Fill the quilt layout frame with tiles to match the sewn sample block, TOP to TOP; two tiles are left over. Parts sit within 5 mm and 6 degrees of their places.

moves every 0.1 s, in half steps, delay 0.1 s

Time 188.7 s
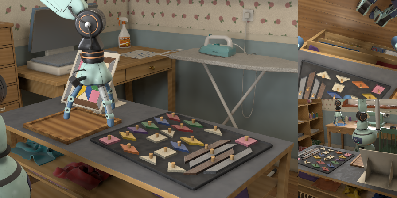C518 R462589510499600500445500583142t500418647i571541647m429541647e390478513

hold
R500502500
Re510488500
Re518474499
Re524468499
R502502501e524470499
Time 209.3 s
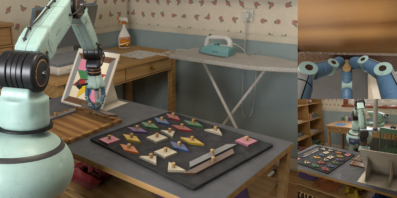C518 R436641684501600500471500596008t500487646i510506646m490505646e424524617

R486500515500494500500
hold
R500500500
R500500500501500502500
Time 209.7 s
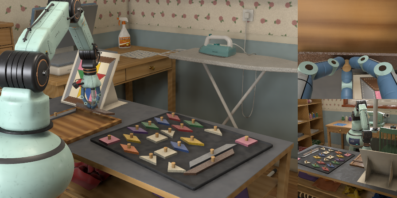C518 R433641687501600499467501594008t500487646i510506646m490505646e423526618

hold
hold
R502508499502498499500i495495497m507496496
R500518497503494498500
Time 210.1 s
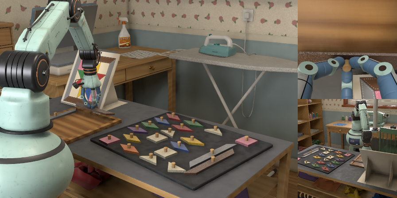C518 R433641687500600500467500594008t500487646i510506646m490505646e423526618

R499522498
R500518500
R500510500
hold
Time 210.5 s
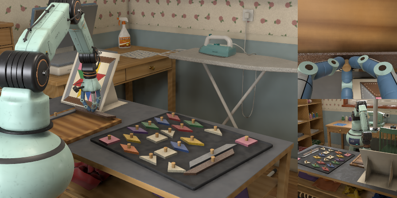C518 R433645687501600501464499593008t500487646i511505646m491505646e423527618

hold
hold
R500500500497504500500
R500500500497508500500
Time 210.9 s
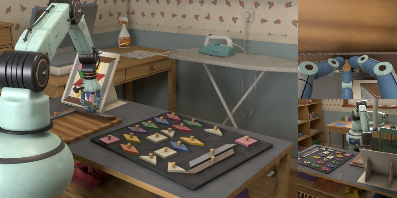C518 R433646686501600501466500594008t500487646i511505646m491505646e423528619

R500502500498506501500
R500504500
R500508500
R501512502
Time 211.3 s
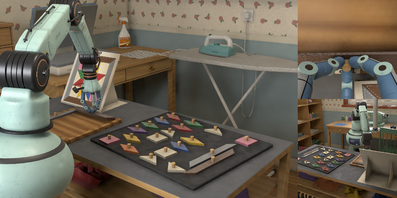C518 R433646686501600500468500595008t500487646i511505646m491505646e423529619

R501512502
R501510502
R501506502
hold
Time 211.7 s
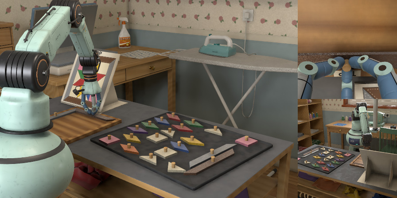C518 R433649687501600500468500595008t500487646i511505646m491505646e423531620

hold
Rt500504498i495497497m505497497
Rt500501499i498499499m502499499
R500496500t500499500i501501500m499501500
R500494500t500497500i503502500m497502500
R500486500t500495500i504502500m496502500
R503478498t500494500i506504500m493504500
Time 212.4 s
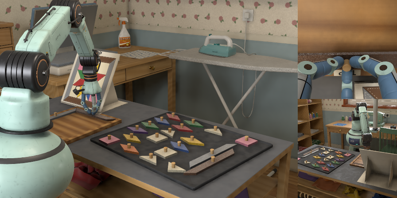C518 R433648687501600500468500595013t500484646i513506646m489506646e423530619

R515468487500496500500
R529462472500492500500t500499501
R555472446500486500500i501501501
R577484425500480500500
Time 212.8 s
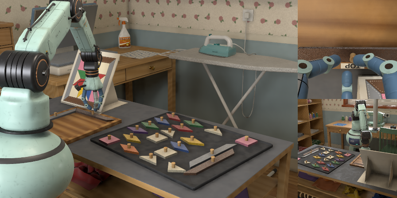C518 R438641682501600500464500593024t500479646i518510646m483509646e427521614

R587492419500476500500
R588494417499476498500
R588494417497476500500
R588494417497476500500t500499500
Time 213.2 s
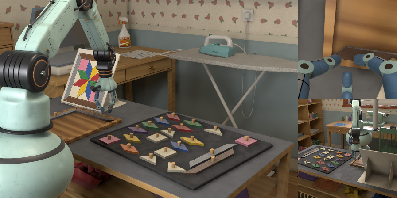C518 R457639664500600501448500585024t500480647i518510647m482510646e438513606

R587496419499476498500
R588496417499476498500
R587498416499478498500
R588498417499478498500
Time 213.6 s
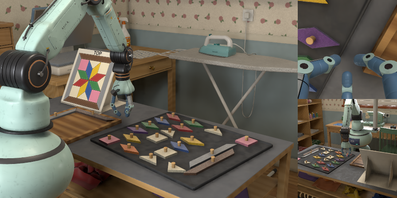C518 R474638649500600500435500576025t500479647i518510647m482510646e446509599

R588500417499476498500
R588500417499476498500
R588500417499476498500
R588502417497476500500
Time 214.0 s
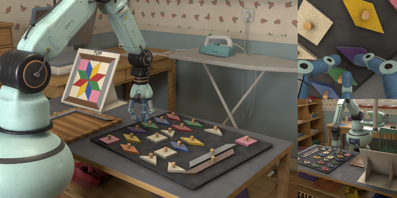C518 R494638630500600501422500563025t500479647i518510647m482510646e456507589

R588504417497476500500
R588504420499476498500
R588506417499476498500
R588506417499478498500
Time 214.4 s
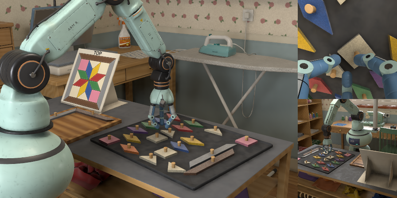C518 R513639612500600500412500548025t500479647i518510647m482510646e467509580

R587508419499478498500
R587508419499476498500
R588508420499476498500
R588508420499478498500
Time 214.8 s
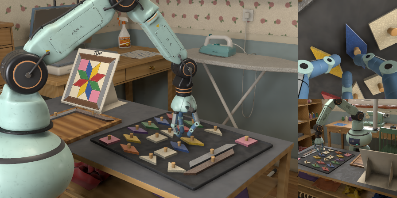C518 R533640594500600500405500531025t500479647i518510647m482510646e477514570

R577508428500480500500
R565508439500482500500
R547506456499486498500
R532502472499492498500
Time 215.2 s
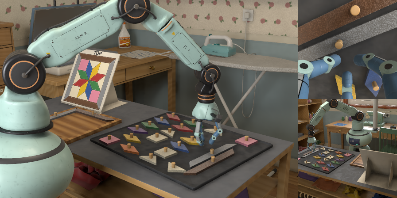C518 R550642578499600500401499516025t500479647i518510647m482510646e486522561

R515500487
R505500497
hold
hold
R498514501
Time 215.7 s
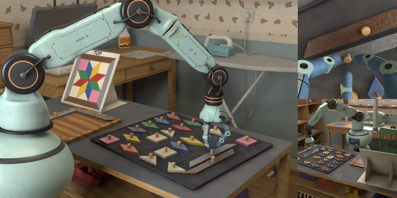C518 R554642574500600500401500513025t500479647i518510647m482510646e488524559

R498528501500500497500
R501530502
R501522502t500506500i495498500m504498501
R500514500
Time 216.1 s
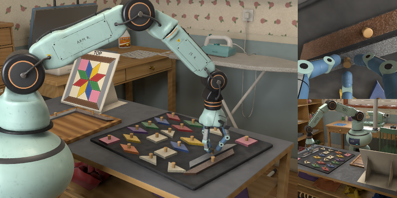C518 R554647574501600500401501513025t500479647i518510647m482510646e489528560

R497510500t500506500i495497500m504498500
Rt500505500i495497500m505497500
R500502500t500504499i495497498m505497498
Rt500507496i491495495m510495495
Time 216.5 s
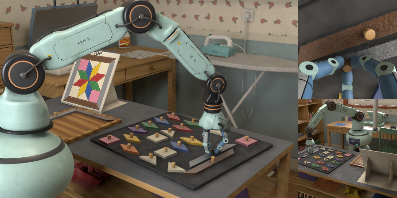C518 R554649574501600500401501513012t500487647i512507647m487507647e490528560

hold
Rt500506497m508496496
hold
R500498500
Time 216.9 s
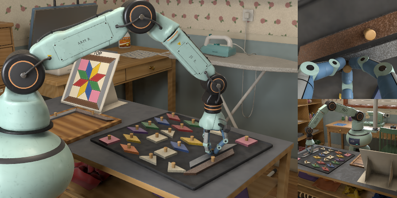C518 R554649574501600500401501513008t500488646i510506646m489506646e490528560

R500492500
R498484501
R489468508
R471454518500498500500
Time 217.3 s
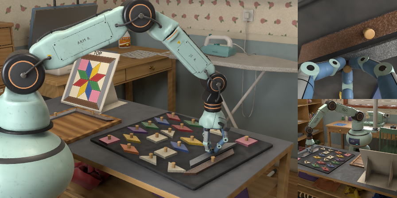C518 R554648574501600500401501513008t500488646i510506646m489506646e489527559

R441458535
R411470551498498501500
R399482558498496501500
R395490560
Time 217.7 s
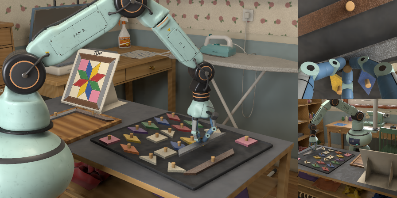C518 R539639583501600500401501511008t500488646i510506646m489506646e478512565

R395494560501498502500
R395494560
R395496560500496503500
R395496560
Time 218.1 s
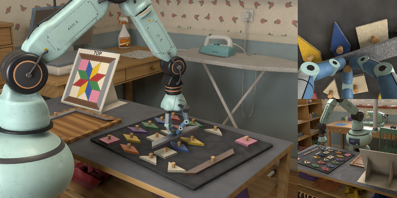C518 R516637596501600500400501509008t500488646i510506646m489506646e467504573

R398496560501496502500
R395498560
R397500559500498503500
R396502561500496503500
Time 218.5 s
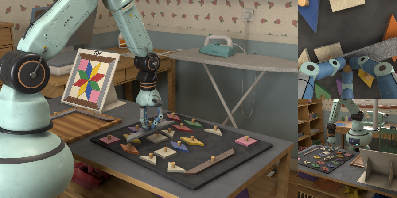C518 R496637608501600500400501507008t500488646i510506646m489506646e458500579

R396504561
R397504559501498502500i493496497m507495497
R395504560501498502500
R395506560501496502500
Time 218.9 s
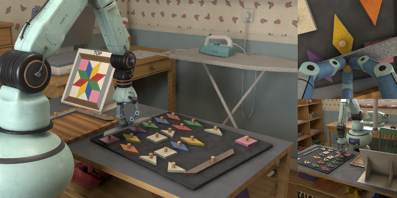C518 R473638622501600499400501505008t500488646i510506646m489506646e447499588

R398506560
R400506559501498502500
R411508554500498503500
R425506543500496503500
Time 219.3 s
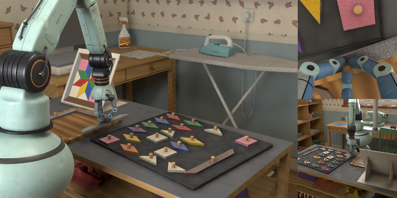C518 R447639636501600499400501503008t500488646i510506646m489506646e432500598

R446504534
R463504521
R483502510501500502500
hold
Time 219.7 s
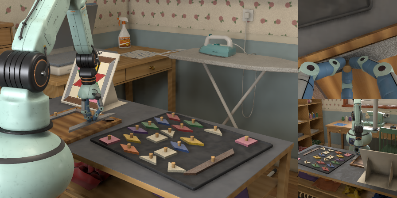C518 R436640643500600499400500501008t500488646i510506646m489506646e427502601

hold
hold
R500502503501502502500
R500506507504502502500
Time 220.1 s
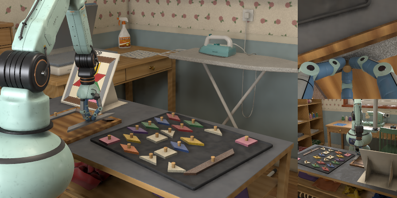C518 R436640643500600500400500501008t500488646i510506646m489506646e427502600

R500514507
R500520503
R500522500
R499518498
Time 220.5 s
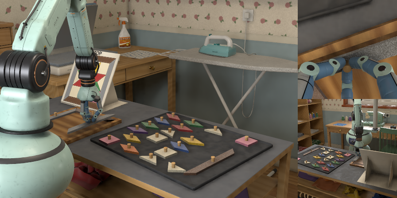C518 R436644644499600501400499502008t500488646i510506646m489506646e428504603

R500510500
hold
hold
hold
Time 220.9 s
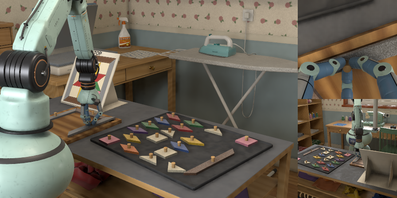C518 R436646644499600501400499502008t500488646i510506646m489506646e429505603

R499508498
R499516498497500500500i493495496m508495495
R500516500
R500510500
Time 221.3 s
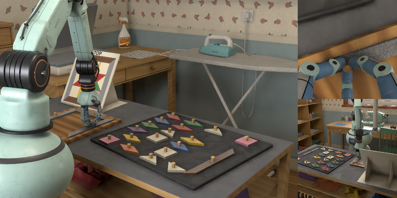C518 R436648644499600500400499502008t500488646i510505646m489505646e429507605

R502504499
R502502499
R502502499
hold
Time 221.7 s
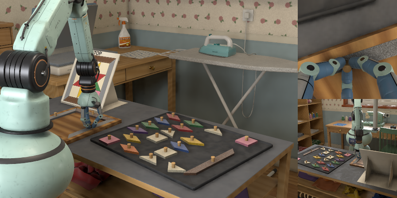C518 R436649644499600500400499502008t500488646i510505646m489505646e429508605

hold
R500500500t500503499i496498498m504497498
Rt500499500i500499500m501500500
R500496500t500498500i502501500m498501500
R500494500t500496500i504502500m496502500
R500486500t500493500i507504500m494504500
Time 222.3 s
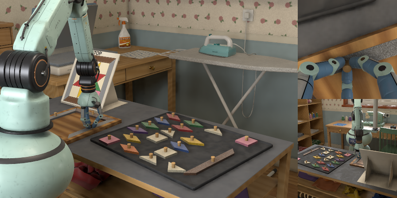C518 R436649644499600500400499502010t500486646i511506647m488506647e429508605

R503478498500502500500i506504500
R516466488500512500500
R533462474500524500500
R559472455500540500500
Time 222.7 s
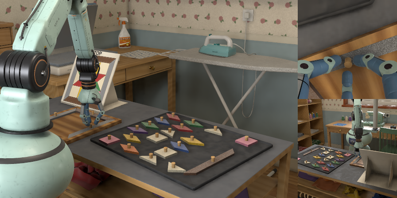C518 R438644643499600500400499506024t500480646i517510646m483510646e429504602

R582484439498554501500
R591492435498560501500
R593494434500564500500
R592496432499564498500
